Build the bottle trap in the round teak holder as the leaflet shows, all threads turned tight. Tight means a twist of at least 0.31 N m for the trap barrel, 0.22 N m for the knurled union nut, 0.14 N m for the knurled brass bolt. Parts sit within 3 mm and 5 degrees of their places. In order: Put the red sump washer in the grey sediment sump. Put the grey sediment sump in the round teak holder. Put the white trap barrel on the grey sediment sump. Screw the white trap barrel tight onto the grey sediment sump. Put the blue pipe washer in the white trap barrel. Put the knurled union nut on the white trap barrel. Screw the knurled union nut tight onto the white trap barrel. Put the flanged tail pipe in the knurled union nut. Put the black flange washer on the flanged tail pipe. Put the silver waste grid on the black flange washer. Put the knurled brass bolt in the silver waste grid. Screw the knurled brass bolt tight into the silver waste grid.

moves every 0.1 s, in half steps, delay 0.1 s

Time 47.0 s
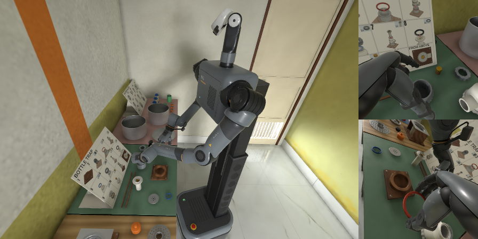C533 R483702469500600499432500427062t517507624i527586625m506586624r487542559e560620542 L441709451508582557600492496069t517512622i529397624m506457575r487460567e536633387

L496532502i500504500
L500528500t500496500i500503500e478490509
L500518500t500493501i500507501r500500499e483490502
L501510496t500499500i500501500r500501500
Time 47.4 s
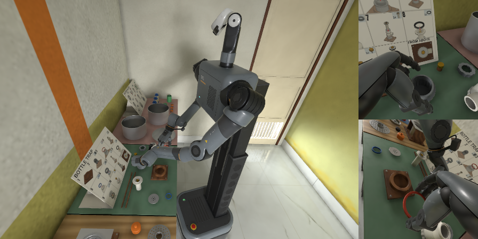C533 R483702469500600499432500427062t517507624i527586625m506586624r487542559e560620542 L441716452508582557600493496053t517501623i528407625m506457575r487460567e531630390

Lt500495500i500503500r500500499
Lt500490500i499508500m500500497r500500497
Lt500502500i500499500m500499500r500500501
Lt499500500i500499500m500500501
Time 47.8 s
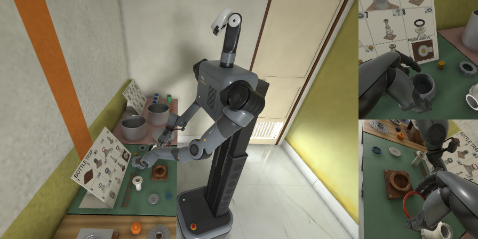C533 R483702469500600499432500427062t517507624i527586625m506586624r487542559e560620542 L441717451508582557600493496044t517494624i527412626m506457574r487460565e530630390

Lt500497499i500502499r500500502
Lt500491499i499508499
Lt500490500i499509500
Lt500489500i499511500
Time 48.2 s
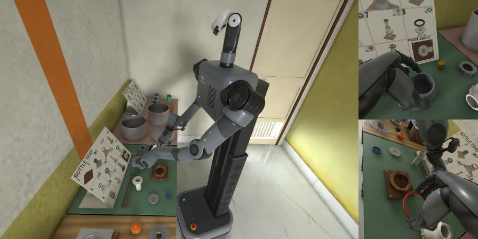C533 R483702469500600499432500427062t517507624i527586625m506586624r487542559e560620542 L441718451508582557600493496038t517490623i527416625m506456575r487460567e530630390

Lt500502500i500505500
Lt501492499i499511498m500500498r500500499
Lt502479497i498522496m500500497r500500497
L500498500t503468494i498528493
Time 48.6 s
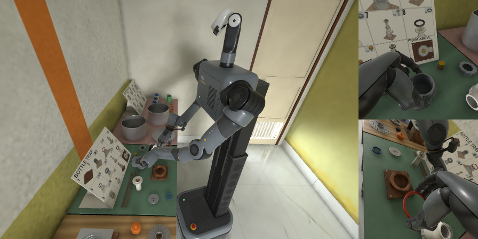C533 R483702469500600499432500427062t517507624i527586625m506586624r487542559e560620542 L441717451507582557600493496033t517489623i526421625m506456575r487460567e530630390

L503480500m500500497r500500497
L508462499500498500500t504466492i497531491m500500497r500500497
L532450491500494500500m500500497r500500497
L557448480500490500500m500500497r500500497
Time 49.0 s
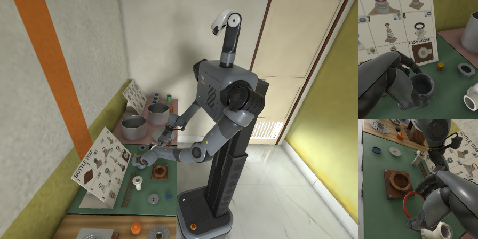C533 R483702469500600499432500427062t517507624i527586625m506586624r487542559e560620542 L441713451507582557600493497030t514486623i526422625m506456571r487460563e534632388

L580450470500486500500
L594458465502486501500t508468492m500500497r500499497
L596472465502486501500
L590486470501488498500i497532491m500500497r500499498
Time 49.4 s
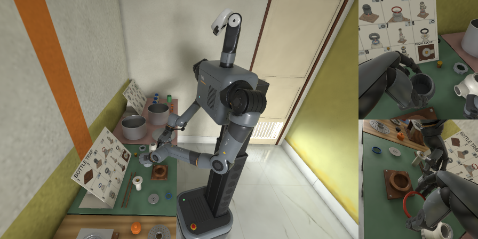C533 R483702469500600499432500427062t517507624i527586625m506586624r487542559e560620542 L457703444502582557600494507030t513485623i526421625m506456567r487460559e559639380

L576502475501490498500
L560518480500492500500m500499498r500499499
L536530489
L515536496
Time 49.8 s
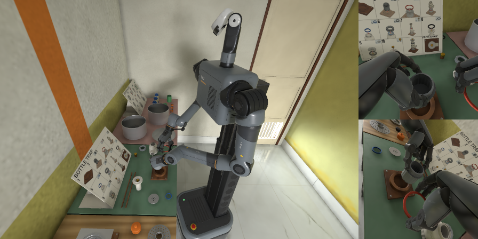C533 R483702469500600499432500427062t517507624i527586625m506586624r487542559e560620542 L473703438497582557599494515030t514485623i526421625m506456564r487459557e579639379

L503524500
Lt508468492r500499499
hold
hold
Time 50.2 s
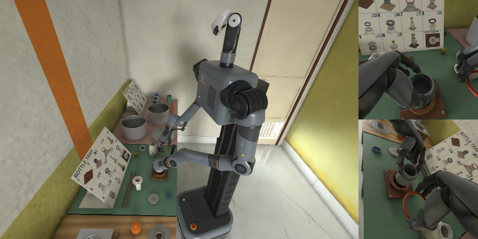C533 R483702469500600499432500427062t517507624i527586625m506586624r487542559e560620542 L475708437497582557599494515030t515485623i526421625m506455564r487458557e580639380

hold
L500504500501498498500
L501510498
L501512498503500500500
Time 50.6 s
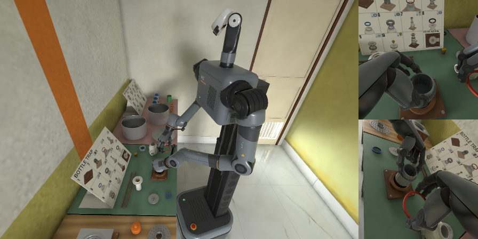C533 R483702469500600499432500427062t517507624i527586625m506586624r487542559e560620542 L475708437497582557598493516031t516485623i526421625m506455564r486457556e580639381

L501512498503500500500
L501512498
L500510500
L500510500
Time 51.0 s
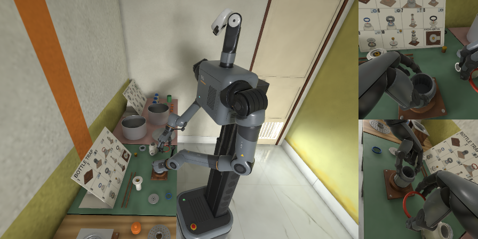C533 R483702469500600499432500427062t517507624i527586625m506586624r487542559e560620542 L475711437497581558598492516031t516485623i526421625m506455564r486457556e579639381

L500510500
L500512500
L500512500
L500510500
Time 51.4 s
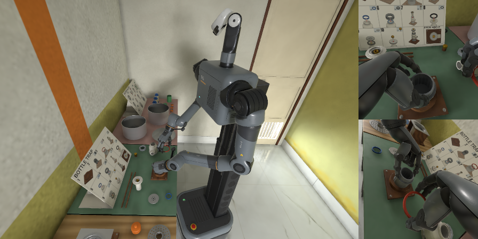C533 R483702469500600499432500427062t517507624i527586625m506586624r487542559e560620542 L475713437497581558598492516031t516485623i526421625m506455564r486457556e578640382

L500510500
hold
L500500500
L500500500
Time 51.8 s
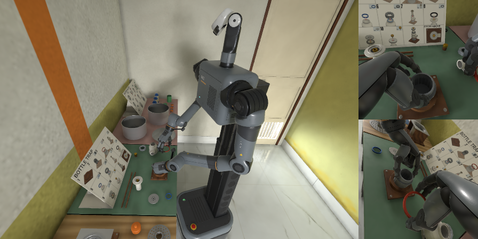C533 R484702469500600499432500427062t517507624i527586625m506586624r487542559e560620542 L475714437497581558598493516031t516485623i526421625m506455564r486457556e577640382

hold
hold
hold
hold
Lt505475495i498525494
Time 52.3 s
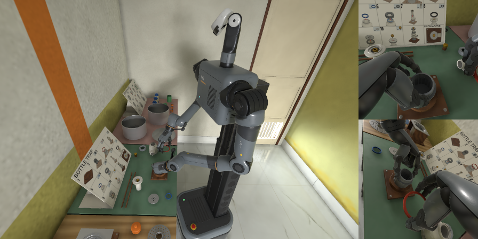C533 R483702469500600499432500427062t517507624i527586625m506586624r487542559e560620542 L475714437497581558598492516031t516485623i526421625m506455564r486457556e578640382

Lt501492499i499509499
Lt500501500i500499500
Lt500501500
Lt500501500i500498500
Lt500502500i500498500
Lt501506500i501495500m500500502r500501502
Lt501512500i501488500m500501505r500501505
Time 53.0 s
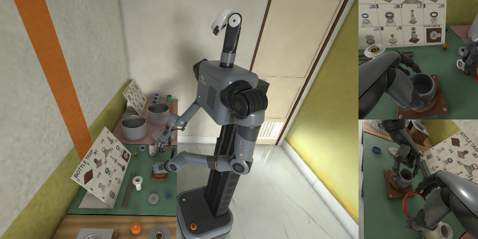C533 R483702469500600499432500427062t517507624i527586625m506586624r487542559e560620542 L475714437497581558598492516035t516488623i527418625m506455564r486457556e578640382

L500498500t501509500i501487500m500500506r500501505
L500498500t500505500i500494500m500500506r500501505
Li500502500m500500506r500501505
Lt500499500r500501505
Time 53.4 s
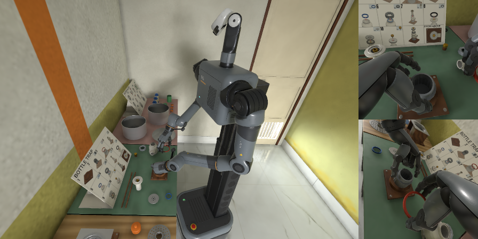C533 R483702469500600499432500427062t517507624i527586625m506586624r487542559e560620542 L475714437497581558598492516051t517498624i528406625m506456570r487458561e578640382

Lm500500503
Li500501500
L500494500
R498500493 L500472500
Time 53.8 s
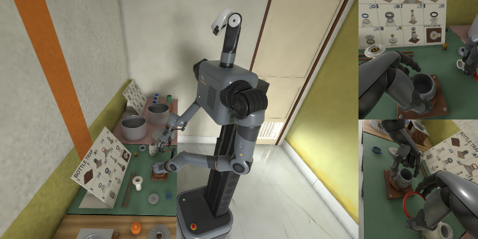C533 R483702469500600499432500427062t517507624i527586625m506586624r487542559e560620542 L475714437497581558598492516048t517498624i528409625m506456575r487459566e578640382

R496498485 L501450496
R495498476 L508438473
R494498468 L519442444500502503500
R488498449 L531460418499502504500
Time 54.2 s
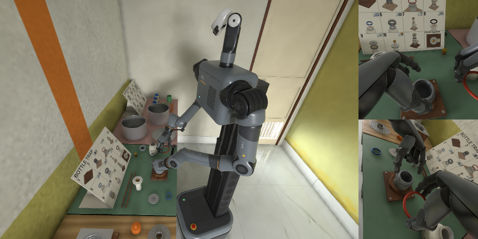C533 R483702466500600499432500427062t517507624i527586625m506586624r487542559e559622540 L476705435497581558598493516048t517498623i528410625m506456575r487459566e581639378

R483498432500500503500 L537478400498502506500
R480500420 L535490399499502504500
R479506414 L531498408499502504500
R481516421 L526502425500502503500
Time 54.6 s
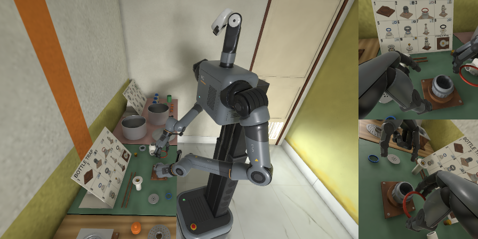C533 R479702453499600499432499427062t517507624i527586625m506586624r487542559e557629530 L483699415494582557599496515048t517498623i528410625m506456575r487459566e590632361

R484524438 L523502435500502503500
R491532466 L518502449
R497534488499500502500 L514502461499500502500
R501524498 L508502479
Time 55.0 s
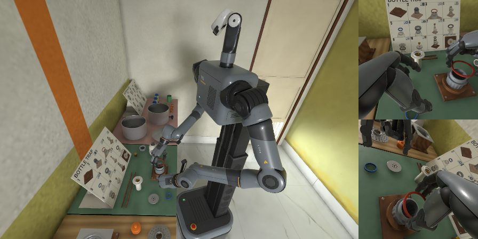C533 R476707439500600499432499427062t517507624i527586625m506586624r487542559e552635519 L488699401493582557599499514048t517498623i528410625m506456575r487459566e593624350

hold
R499500502 L500500500
hold
hold
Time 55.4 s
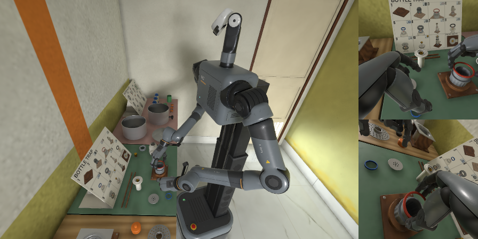C533 R476710439499600499432499427062t517507624i527586625m506586624r487542559e552636517 L489700398493582557599499514048t517498623i528410625m506456575r487459566e594623348

hold
R502502501
R500508503501500498500
R500510503500500497500
R499510502
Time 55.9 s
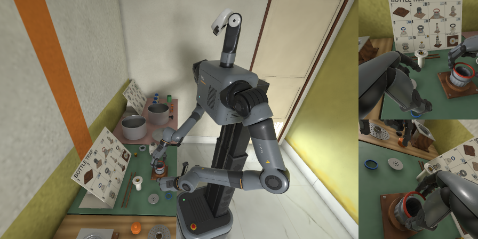C533 R476711439499600499432499427062t517507624i527586625m506586624r487542559e552636517 L489699398493582557599499514048t517498623i528410625m506456575r487459566e594622348

R500512500
R500512500
R500512500501500498500
R500510500
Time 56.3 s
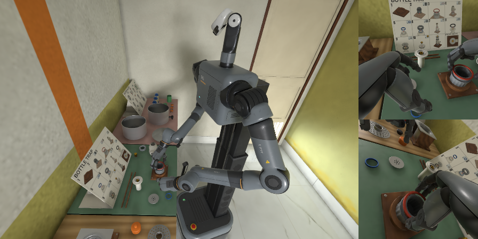C533 R476713439500600499432499427062t517507624i527586625m506586624r487542559e551636517 L489699398493582557599499514048t517498623i528410625m506456575r487459566e594623348

R500510500
R500512500
R500508500
R500502500
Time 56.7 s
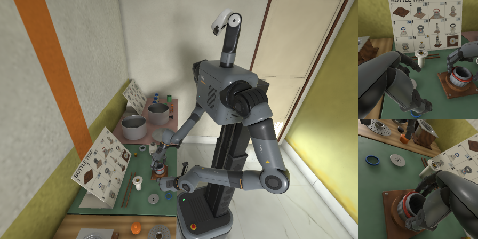C533 R476716439501600499432500427062t517507624i527586625m506586624r487542559e550636516 L489699398493582557599499514048t517498623i528410625m506456575r487459566e594623348

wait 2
Rt501503500i500498500m500498500
Rt500499500i500499500m500499500
Ri500501500m500501500
Rt500499500i500502500m500502500
Rt500498500i500503500m500503500
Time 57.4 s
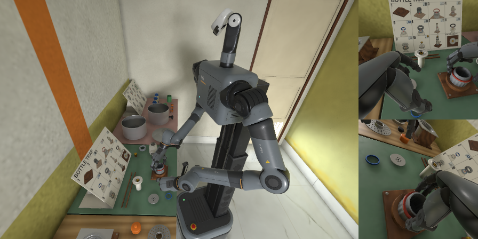C533 R476716439501600499432500427065t517505623i527586625m506586624r487542559e550636516 L489699398493582557599499514048t517498623i528410625m506456575r487459566e594623348

Rt500497500i500503500m500503500
Rt500496500i500505500m500505500r500499503
Rr500499505
Rr500499505
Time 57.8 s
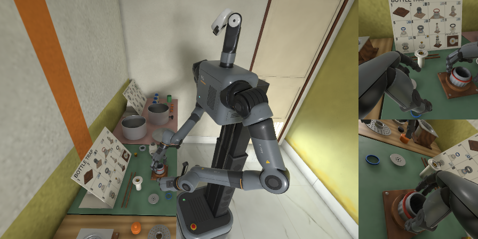C533 R476716439501600499432500427072t517502624i528591625m506591624r487541561e550636516 L489699398493582557599499514048t517498623i528410625m506456575r487459566e594623348

Rr500499504
Rr500499503
hold
Rr500500501
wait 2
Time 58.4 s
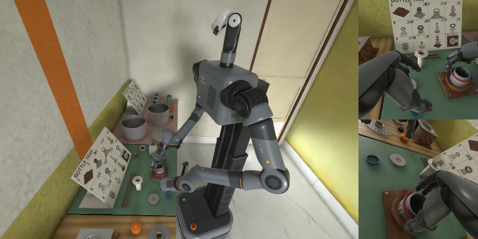C533 R476716439501600499432500427075t517501623i528592625m506592624r487540566e550636516 L489699398493582557599499514048t517498623i528410625m506456575r487459566e594623348

R499478502499504502500t500497500i500502500m500503500 L497510510517494500500t500506500i501494500
R498454506496510505500 L493524522534486501500
R494446525491524516500i500502500m500502500 L487542540546480502500t500505500
R486450552485540524500e601474478 L484558555554478505500
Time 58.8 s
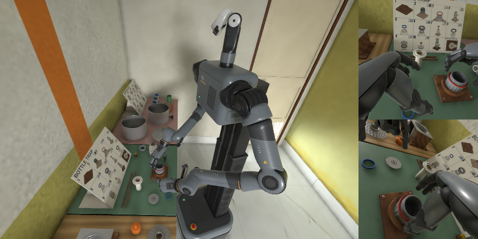C533 R475709441498600497428496431080t516499623i528594625m506595624r487540567e553636517 L487703402488571569598497520056t517503624i528404625m506456575r487459566e592623348

R479456579482550524500e598468476 L481564563551478505500
R471462596483554520500e583468472 L480566560544480505500e425540544
R466470602484556511500e559474474 L482560554531486506500
R465478604486554502500e532484487 L485550546518492503500
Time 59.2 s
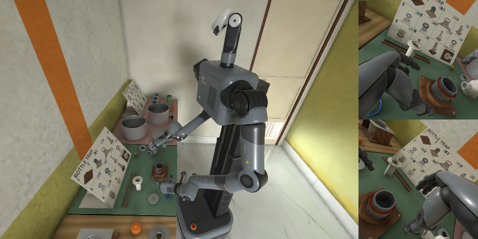C533 R470700458480597490410477463080t516498623i528595625m506595624r487540567e573630512 L483716416475542587594491532057t517504624i528404625m506456575r487459566e577631354

R465484601492552494500e504494515 L487532540507494500500
R465490594496548485500e477502540 L489514534
R465494584501544478500e460510543 L494504521500500500500
R468502573505540476500e457516520
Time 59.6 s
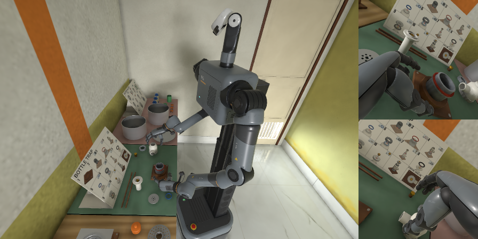C533 R463697479483598492401483500080t516498623i528595625m506595624r487540567e574628516 L480721424472536589593490534057t517504624i528404625m506456575r487459566e569636364

R473512557509534474500e458520499
R481520538510526477500e461520488 L500500497
R490528520508514486500
R497530508505504494500
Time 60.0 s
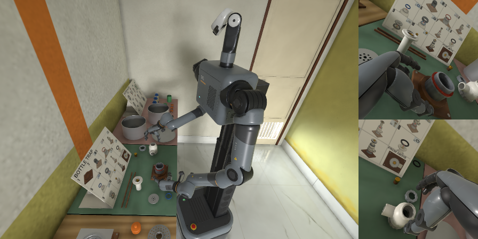C533 R458700490499600499403499522080t516498623i528595625m506595624r487540567e565631517 L480721424472536589594490534057t517504624i528404625m506456575r487459566e569636365

R500518503
R502506501
L500500500
hold
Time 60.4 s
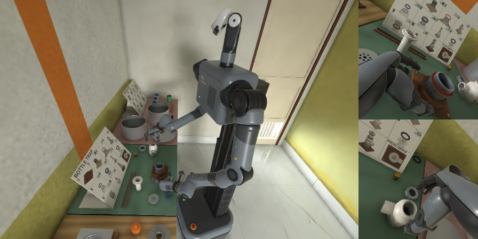C533 R458704491500600500403500523080t516498623i528595625m506595624r487540567e563633516 L480721424472537589594490534057t517504624i528404625m506456575r487459566e569636365

R498504499 L498500503
R500520500 L492500521
R501540498e486504505 L486500539
R500550500501500498500e480506507 L484500548
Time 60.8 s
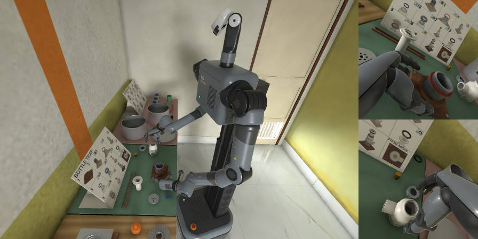C533 R459707491500600500403500523080t516498623i528595625m506595624r487540567e563633516 L479721427472536589594490534057t517504624i528404625m506456575r487459566e568636366

R499550502e480506507 L485502544498498499500
R500542500e485504504 L488502536
R503530500 L494500525
R503516500 L496500515
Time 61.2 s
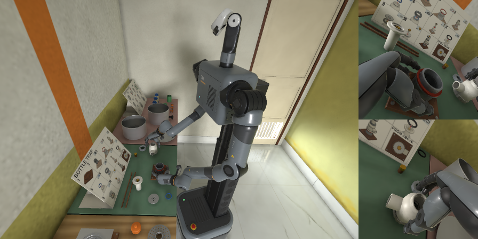C533 R458716491501600500403501523080t516498623i528595625m506595624r487540567e559634517 L476721436471537588593490534057t517504624i528404625m506456575r487459566e567639373

hold
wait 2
Rt500506500i499494500m500494500 L500500500t500494500i499505500
Rt500512500i499489500m500489500 Lt500489500i499510500
Rt500512500i499488500m500488500 Lt500488500i499511500
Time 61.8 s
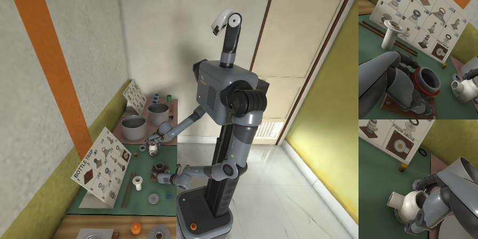C533 R459718491501600500403501523078t517499624i528593625m506594624r487540567e558634516 L476721437471537588593490535056t517503624i528405625m506456575r487459566e567639374

Rt500512500i499488500m500488500 Lt500489500i499511500
Rt500502500i500499500m500499500 Lt500489500i499511500
Rt501513499i500495500m500495499r500500498 Lt500498500i500502500
Rt502526497i499490499m500490498r500500497 Lt501488499i499512499m500500498r500500498
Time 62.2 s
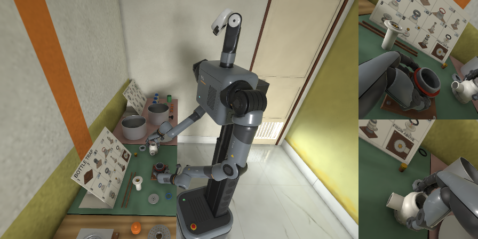C533 R459718491501600500403501523058t516509624i527582625m506583625r487540567e558634517 L476721437471537588593490535037t517490624i527417625m506456575r487459566e567639374

Rt502532494i499485498m500486497 Lt502476497i498524496m500500497r500500497
Rt502530495r500500497 Lt502469494i497530493
Rt503532493i499482497m500482496r500500497 Lm500500497r500500497
R500490500500496500500 Lt503467493i497532492m500500497r500500497
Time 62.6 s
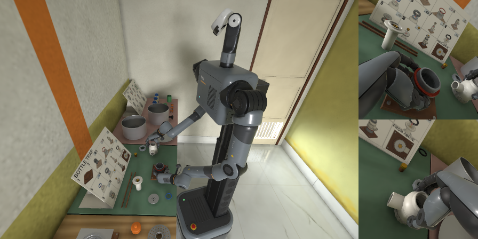C533 R459718491501600500403501523055t516512624i527583625m506583624r487540563e558634517 L476721437471537588593490535035t516489624i527418625m506456572r487459564e567639374

R500474500500490500500m500483496r500500497 Lm500500497
R500462497500476500500i499483498 Lt504468493m500500497r500500497
R503458492500456500500 L500500500500500500500m500500497
R508458483500436500500r500501498
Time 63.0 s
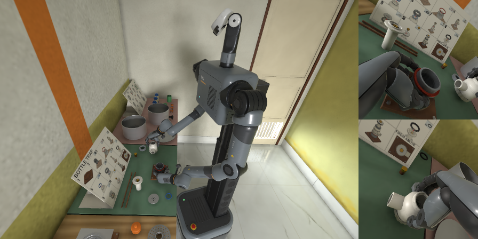C533 R458713491501600501401501514054t516512624i527582624m506582624r487540560e559633521 L476721437472537588593489534034t515488624i527418625m506456569r487459561e567639374

R511458476500422500500e440440620 Lm500500497r500499498
R513460470500416500500e411426623
R512466467498416499500t504531494r500501499
R515468464498414499500 L500502500t505468493m500499498r500499499
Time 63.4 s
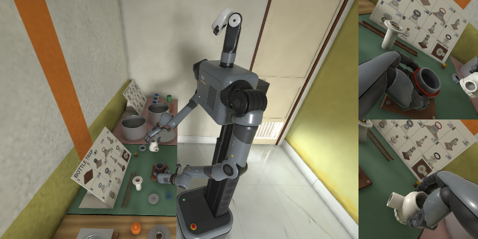C533 R460704485499600502408500461054t516512624i527582625m506583624r487541558e548621545 L476721437472537588593489535034t515488623i527418625m506456565r487459558e567639374

R515470464498414499500
R514474465500418497500m500484497r500501499
R510476467500420497500e355406504
R507478470501424498500e375422484
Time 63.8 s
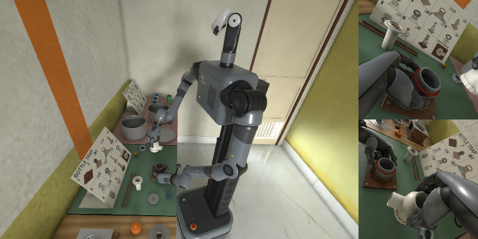C533 R463698476499600501450500413054t517512624i527582625m506582624r487542557e518601558 L476721437472537588593489535035t515488623i527418625m506455563r486458557e567639374

R508480469500428500500e391440469
R510482467500428500500e407454461
R512482461501422498500t502530494i499484498m500485497e420476453
R514482455500418497500
